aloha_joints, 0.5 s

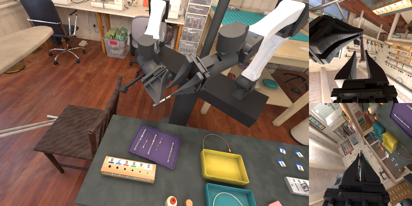R joints 35 39 86 -22 53 -59, 547 126 203, 30 94 -17, -64 6 -77, 7. L joints 12 1 113 -2 79 18, 519 155 258, 86 -38 -35, 26 90 -35, 24. Camera 821 329 547, -55 -43 -72, -69 72 9
[0.210, 0.010, 1.967, -0.043, 1.375, 0.306, 0.32, 0.607, 0.676, 1.500, -0.386, 0.930, -1.023, 0.09]

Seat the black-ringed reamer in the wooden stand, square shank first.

[0.249, -0.049, 2.226, -0.475, 1.511, 0.380, 0.32, 0.624, 0.648, 1.494, -0.294, 0.997, -0.710, 0.00]
